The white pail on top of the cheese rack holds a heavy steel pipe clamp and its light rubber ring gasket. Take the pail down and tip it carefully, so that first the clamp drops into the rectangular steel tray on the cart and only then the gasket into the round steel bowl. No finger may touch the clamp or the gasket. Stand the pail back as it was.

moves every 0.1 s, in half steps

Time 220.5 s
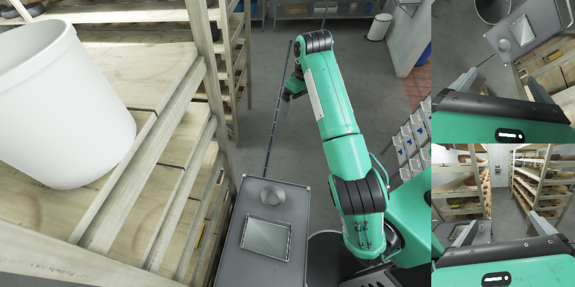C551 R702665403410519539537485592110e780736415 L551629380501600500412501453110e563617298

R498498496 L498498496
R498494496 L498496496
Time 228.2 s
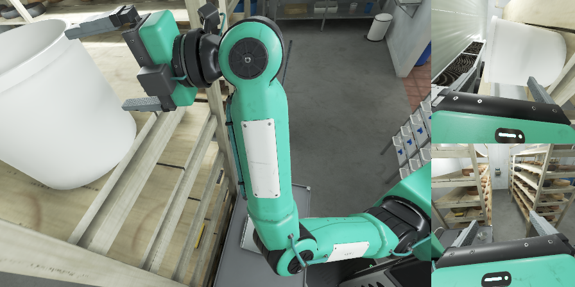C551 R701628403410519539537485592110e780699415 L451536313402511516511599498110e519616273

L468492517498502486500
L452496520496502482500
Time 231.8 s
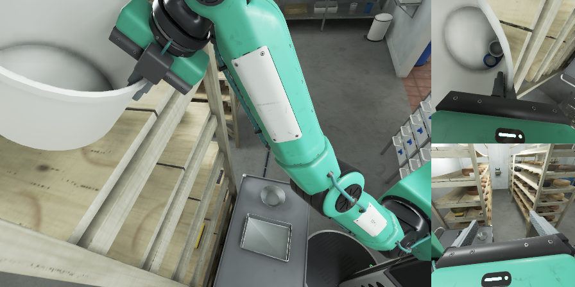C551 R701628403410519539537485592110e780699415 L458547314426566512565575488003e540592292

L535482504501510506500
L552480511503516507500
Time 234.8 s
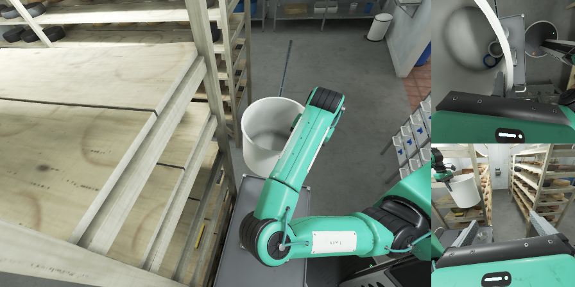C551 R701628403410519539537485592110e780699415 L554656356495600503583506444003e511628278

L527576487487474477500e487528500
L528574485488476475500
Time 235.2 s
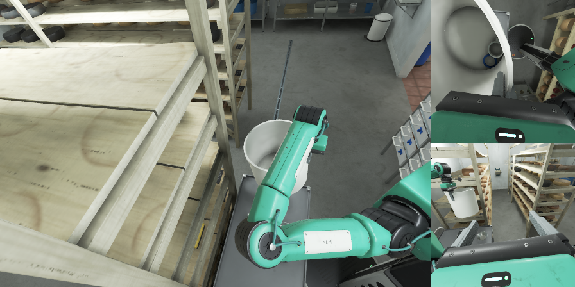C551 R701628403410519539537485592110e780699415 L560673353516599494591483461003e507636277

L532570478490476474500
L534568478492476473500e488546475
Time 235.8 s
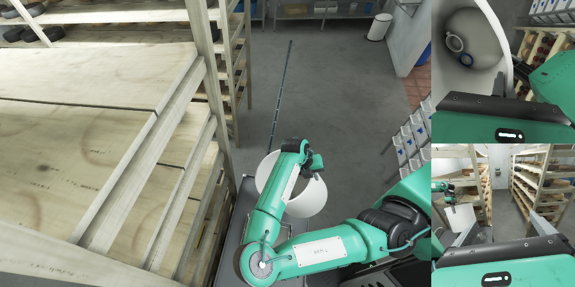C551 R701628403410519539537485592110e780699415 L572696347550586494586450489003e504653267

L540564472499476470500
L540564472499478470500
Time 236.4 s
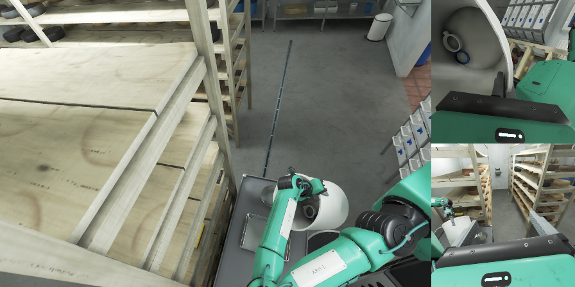C551 R701628403410519539537485592110e780699415 L584717339577563511563423508003e509674247

L525534482502488481500
L515522489501492488500e508506483
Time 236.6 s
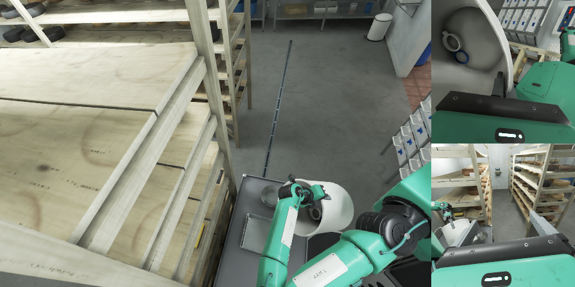C551 R701628403410519539537485592110e780699415 L587721337581557515556418510003e511677243

Le502496495
hold
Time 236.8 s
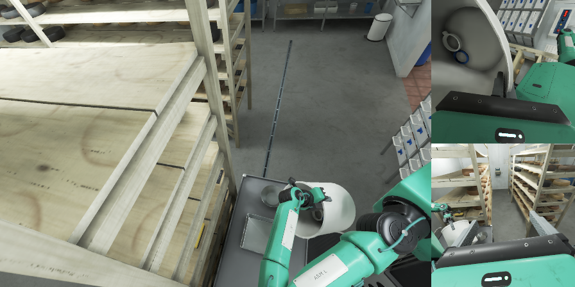C551 R701628403410519539537485592110e780699415 L588723337582556516554417511003e511676242

hold
hold
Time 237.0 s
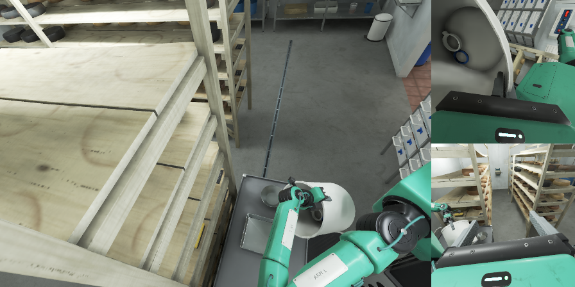C551 R701628403410519539537485592110e780699415 L588723337581556516555417511003e511676242

hold
hold
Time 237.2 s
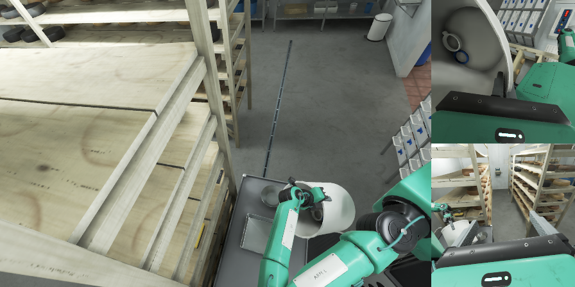C551 R701628403410519539537485592110e780699415 L588723337581556516555417511003e511676242

L501496497
L501494497
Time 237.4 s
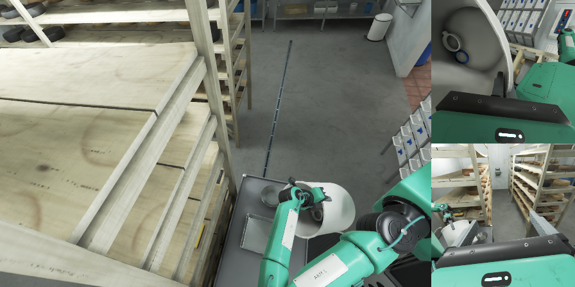C551 R701628403410519539537485592110e780699415 L588722337581556516555417511003e511676242

hold
hold
L501498497
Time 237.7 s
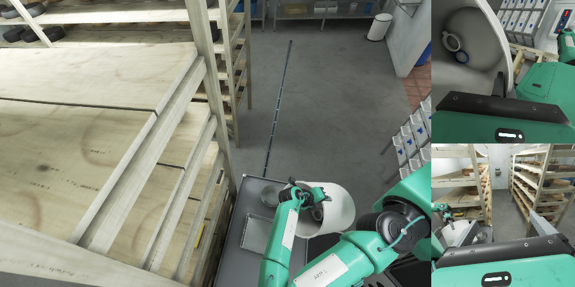C551 R701628403410519539537485592110e780699415 L588722337581556516555417511003e511676242

L500500496
L490512493502500490500
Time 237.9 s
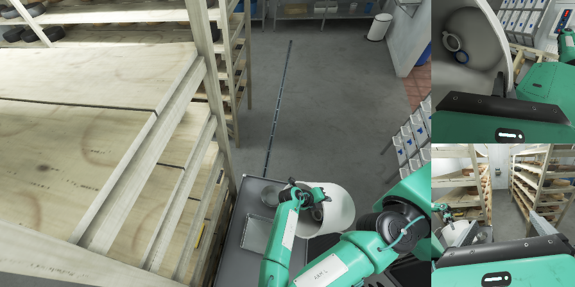C551 R701628403410519539537485592110e780699415 L588723337582555516554417511003e512676242

L477526493504500480500
L460542490506500471500
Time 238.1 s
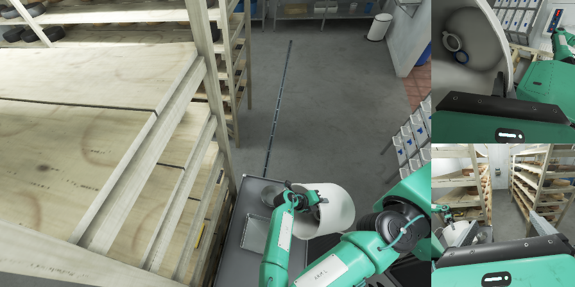C551 R701628403410519539537485592110e780699415 L585726336587547517546412509003e512677241

L448552487507500468500e494494507
L440558486506500466500
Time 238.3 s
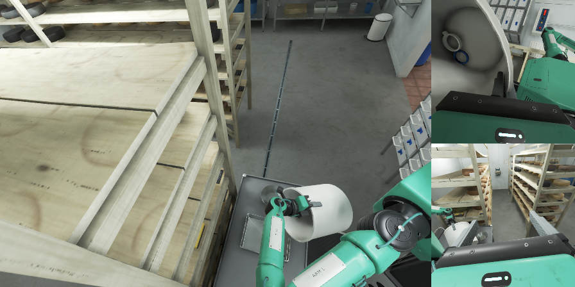C551 R701628403410519539537485592110e780699415 L578732335592534519533406506003e512676241

L438560485506502466500
L436558486506502466500e474504557
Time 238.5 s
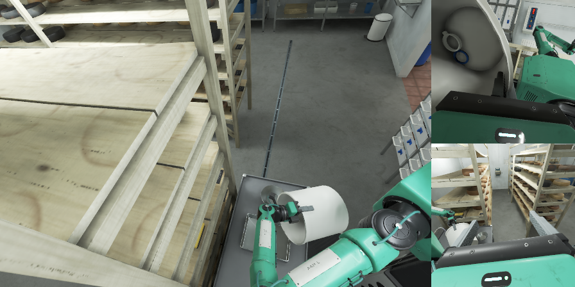C551 R701628403410519539537485592110e780699415 L571739333596521519521402504003e510676245

Re502500499 L437554488506502466500e473518561
L443544487505500469500
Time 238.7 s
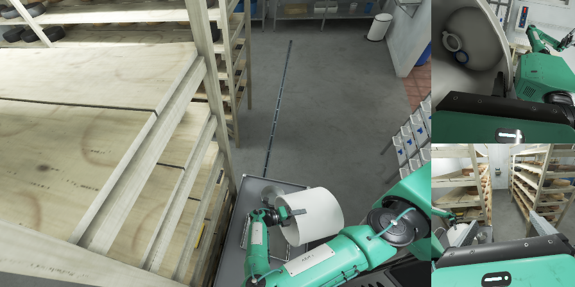C551 R701628403410519539537485592110e780699415 L565744332598511519511401502003e507677251

L447536485507500468500
L453522489505500473500
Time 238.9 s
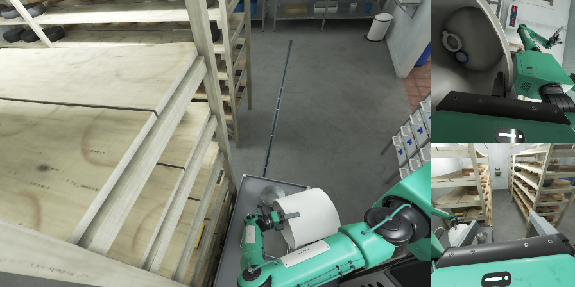C551 R701628403410519539537485592110e780699415 L559748331598499519499400500003e505680257

L463508491504502480500
L470502492505500482500
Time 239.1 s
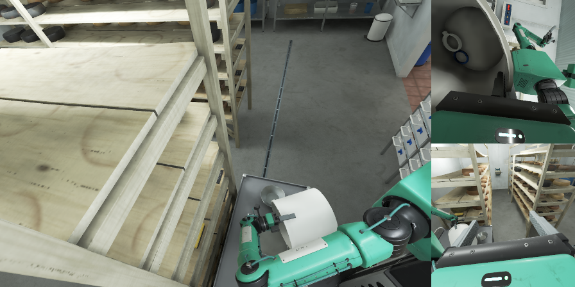C551 R701628403410519539537485592110e780699415 L554750330598492519493400498003e504682260

L475500494505500482500
L477498493504500485500
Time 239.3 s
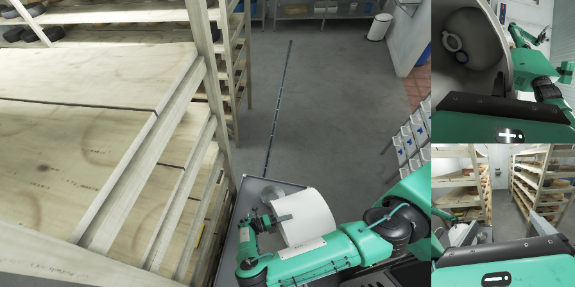C551 R701628403410519539537485592110e780699415 L552750329597487519487401497003e503683263

L477496493502500486500
L477496493504500485500
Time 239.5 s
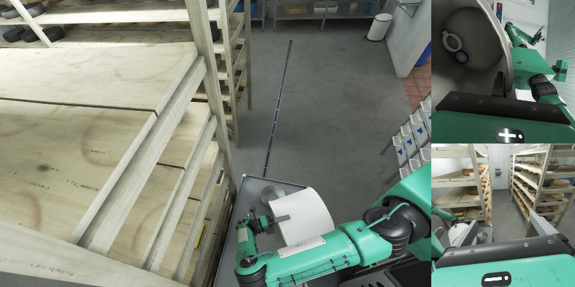C551 R701628403410519539537485592110e780699415 L549750329597483519483402496003e503684264

L477498493504500485500
L477498493504500485500
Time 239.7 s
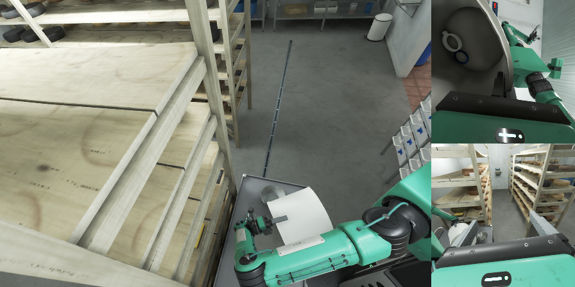C551 R701628403410519539537485592110e780699415 L546750328596478519479402495003e503686266

L477498493504502485500
L479498492503500483500
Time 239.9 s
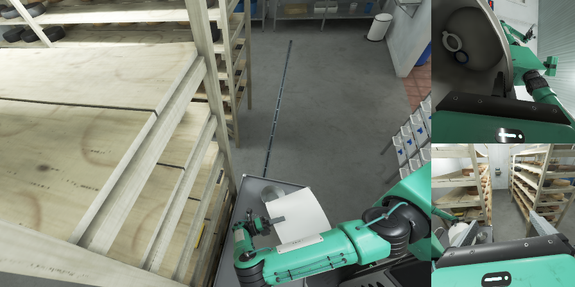C551 R701628403410519539537485592110e780699415 L543750328595473518474404494003e503687268

L480498494502500486500
L489498496502500490500
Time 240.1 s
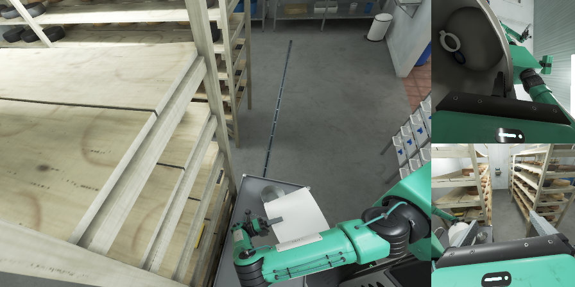C551 R701628403410519539537485592110e780699415 L541750327594470518470405494003e502688269

L496496497
L501496497502500495500
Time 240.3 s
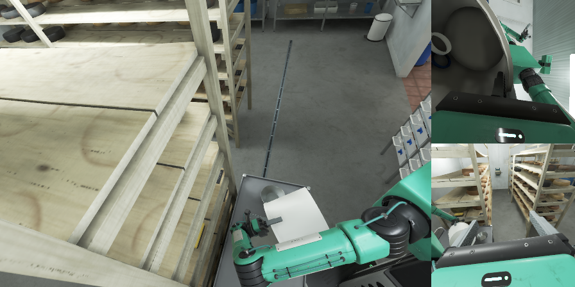C551 R701628403410519539537485592110e780699415 L540751327593469518470405494003e502689270

hold
L504496498
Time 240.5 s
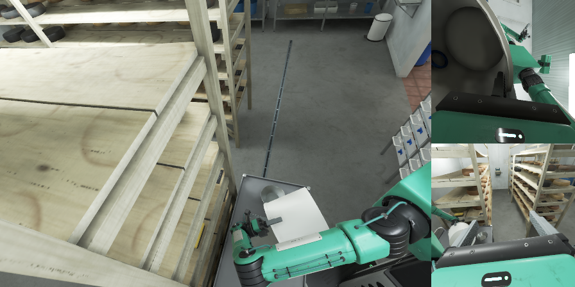C551 R701628403410519539537485592110e780699415 L540751327593469518469405494003e502689270

hold
hold
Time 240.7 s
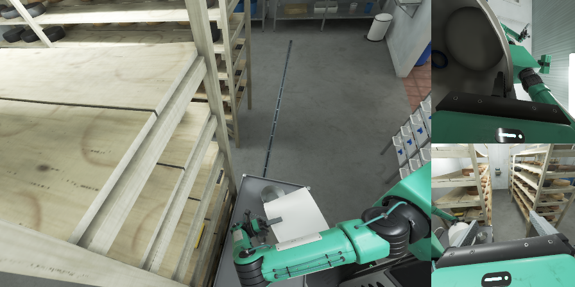C551 R701628403410519539537485592110e780699415 L541751327593469518469405494003e502689270

hold
hold
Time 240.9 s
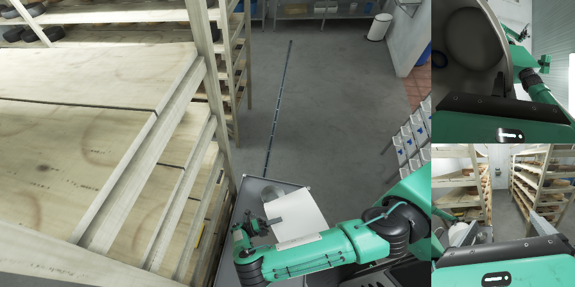C551 R701628403410519539537485592110e780699415 L541751327593469518469405494003e502689270

L503496501
hold
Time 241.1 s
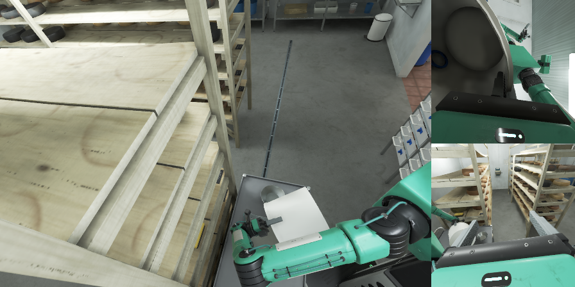C551 R701628403410519539537485592110e780699415 L541750328593469518469405494003e502689270

hold
hold
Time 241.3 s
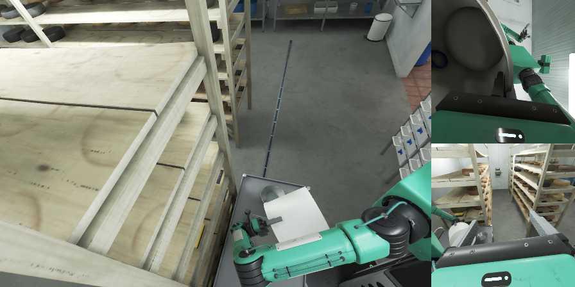C551 R701628403410519539537485592110e780699415 L541750328593469518469405494003e502689270

hold
L505492520500496500500
L510488544501490502500
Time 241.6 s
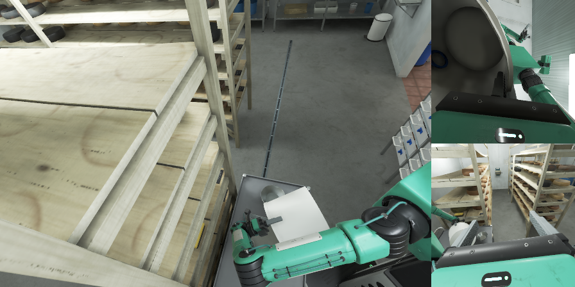C551 R701628403410519539537485592110e780699415 L541750329593469519470405494003e502689270

L514484567502486504500
L515482584499484503500
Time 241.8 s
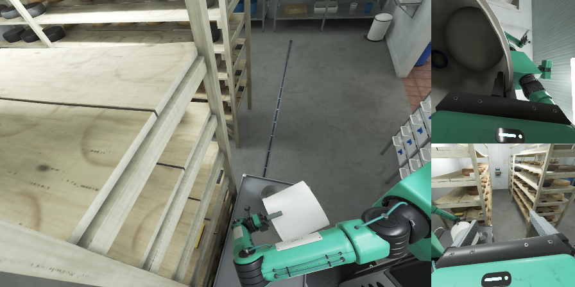C551 R701628403410519539537485592110e780699415 L542749336593471524473404492003e502689271

L516484596498480501500
L517486602500478500500
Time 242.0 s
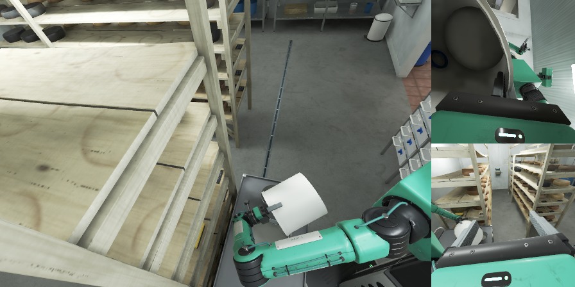C551 R701628403410519539537485592110e780699415 L543748347591473531475404491003e502689273

L516490605501478497500
L516494605501480497500e497518554
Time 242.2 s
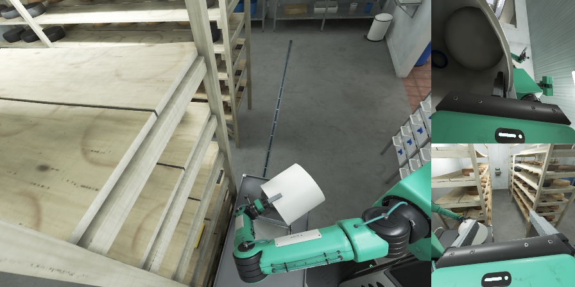C551 R701628403410519539537485592110e780699415 L545747358588474539476404489003e501691277

L516500605501478497500e499522558
L515504603502478495500e502530561
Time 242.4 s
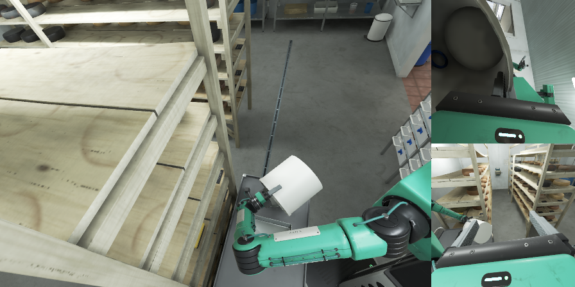C551 R701628403410519539537485592110e780699415 L546747370585474546477404487003e501693283

L516508596504480494500e505534562
L513510584504482494500
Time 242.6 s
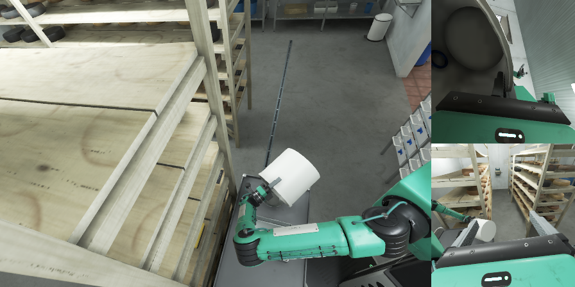C551 R701628403410519539537485592110e780699415 L548748380581472552477404484003e502696289

L510510568502486495500
L506510550502490495500
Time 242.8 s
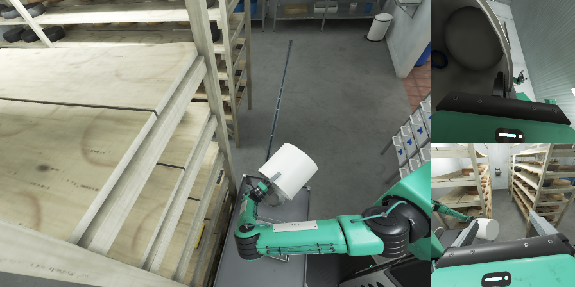C551 R701628403410519539537485592110e780699415 L548750388577471556477404483003e502699293

L496506520507494492500
L486506493510498489500
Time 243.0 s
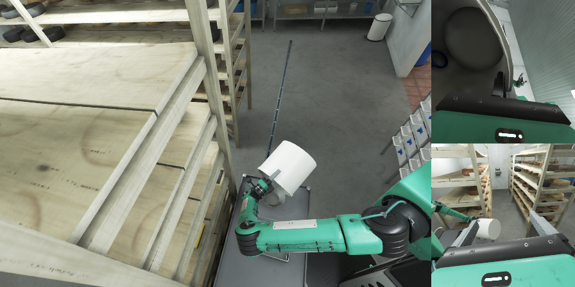C551 R701628403410519539537485592110e780699415 L548751392575468558475405481003e503701296

L478504482509500487500
L477506480509500487500
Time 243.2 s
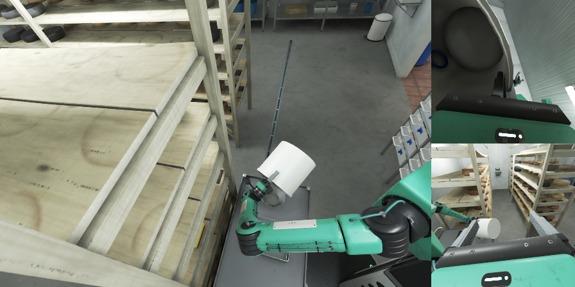C551 R701628403410519539537485592110e780699415 L546752390574463557471407478003e504703296

L477506480510500489500
L480506481512500488500
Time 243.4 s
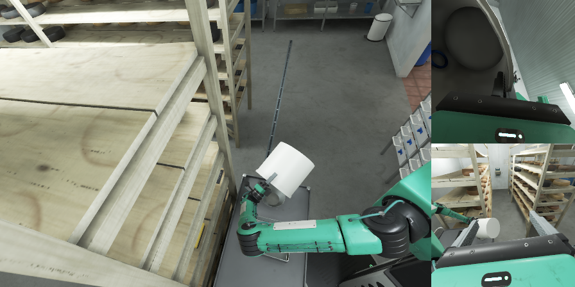C551 R701628403410519539537485592110e780699415 L543753388572459556468409475003e505706296

L480506481511500486500e509522515
L480506481509500487500
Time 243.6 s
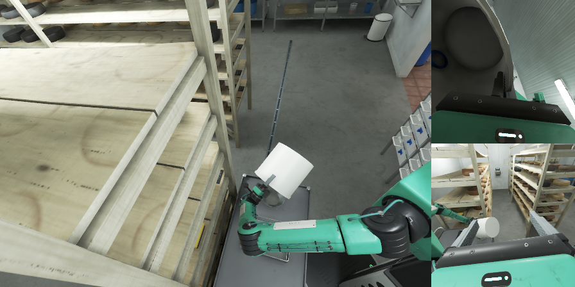C551 R701628403410519539537485592110e780699415 L541754386570454554463411472003e506708297

L480506481510500489500
L480508481510500489500
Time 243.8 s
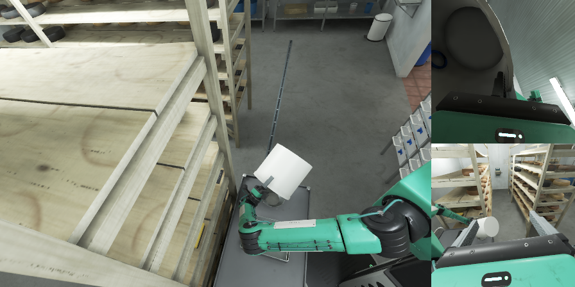C551 R701628403410519539537485592110e780699415 L538755384569450553460414469003e506710298

L480508481511500486500
L480506481511500486500
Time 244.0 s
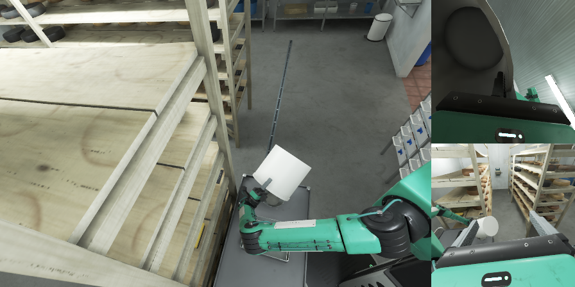C551 R701628403410519539537485592110e780699415 L536756382566445551457416466003e508713299

L481506483509500487500
L481508483509500487500
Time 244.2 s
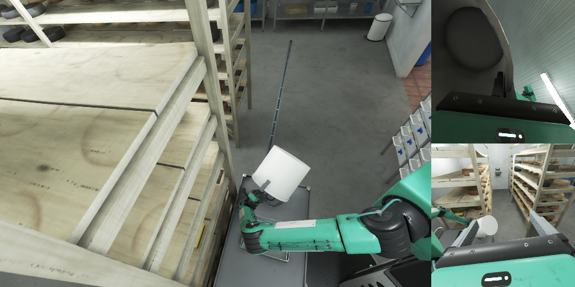C551 R701628403410519539537485592110e780699415 L534757380564441549453419464003e509715299

L481508483511498486500
L483508482510498489500
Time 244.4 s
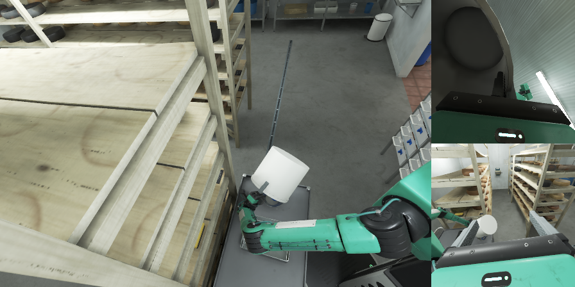C551 R701628403410519539537485592110e780699415 L531759379561436547450423461003e510718300

L490504489507500492500
hold
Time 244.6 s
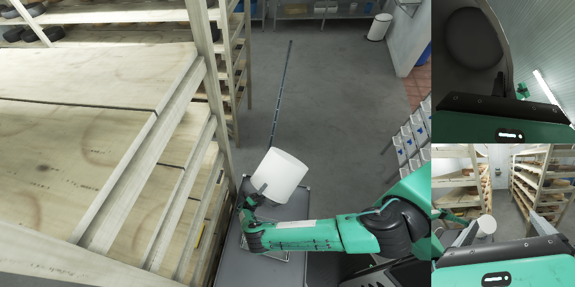C551 R701628403410519539537485592110e780699415 L530760378560434546448425459003e511720301

hold
hold
hold
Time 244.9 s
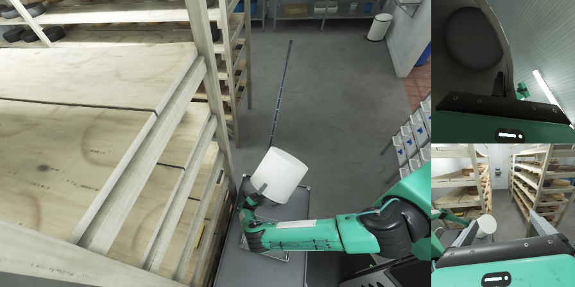C551 R701628403410519539537485592110e780699415 L530760378559434546448425459003e511720301

L507490501498504505500
L516482506493510512500
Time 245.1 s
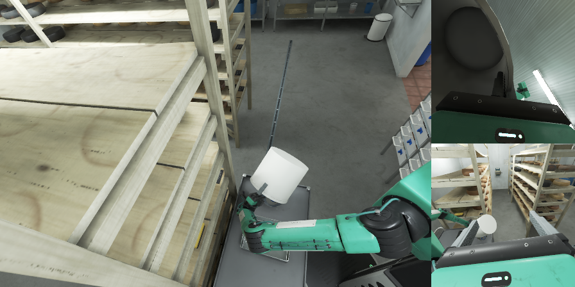C551 R701628403410519539537485592110e780699415 L531759378561436546449423461003e511719301

L520474510490516516500e481458507
L526472512489518519500
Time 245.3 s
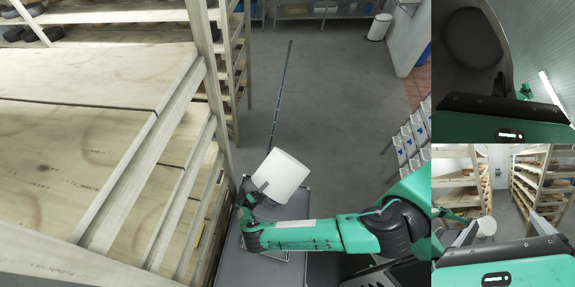C551 R701628403410519539537485592110e780699415 L533757379568443545452418468003e508714301

L528466513489518523500
L530464512488520526500
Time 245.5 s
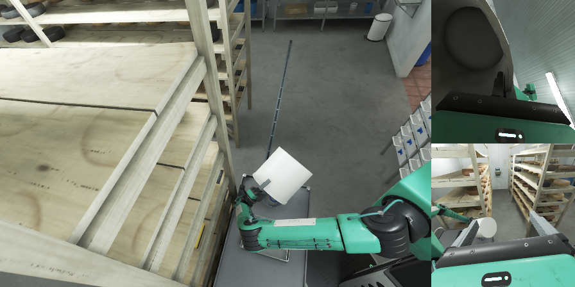C551 R701628403410519539537485592110e780699415 L536754381576452543458412476003e506708300

L528460513489522527500
L527460511489522527500
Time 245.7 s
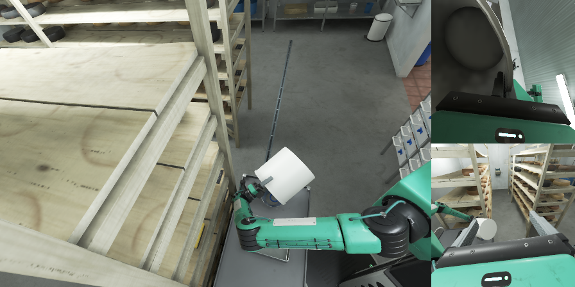C551 R701628403410519539537485592110e780699415 L539751383585464539467407485003e504702300

L525458510491520528500
L527458510493520528500
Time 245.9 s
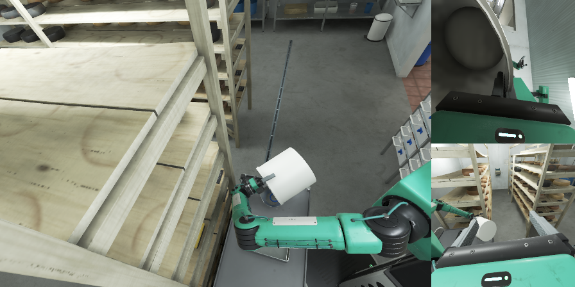C551 R701628403410519539537485592110e780699415 L541747384591476533477403492003e502696300

L524456509493520528500e490444511
L523454507493520528500
